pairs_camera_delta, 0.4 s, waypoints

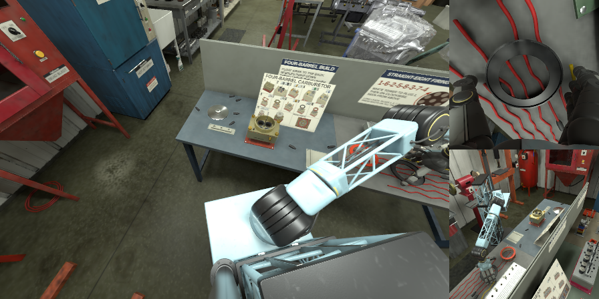R 1031 120 840, 1 54 84, 73 -58 36, 152, tips 0 -105 168, 30 102 171, 0 103 171, -30 102 171. Base. Camera 1615, 0 -55 -83

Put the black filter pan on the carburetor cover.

position x=-1 y=+3 z=+5 rotation rx=+0.1 ry=+0.1 rz=-0.1 thumb thumb_x=+0 thumb_y=+9 thumb_z=+6 index index_x=+0 index_y=-6 index_z=+4 middle middle_x=+0 middle_y=-6 middle_z=+4 ring ring_x=+0 ring_y=-5 ring_z=+3 | base forward=+0 left=+0 turn_left=+0.0
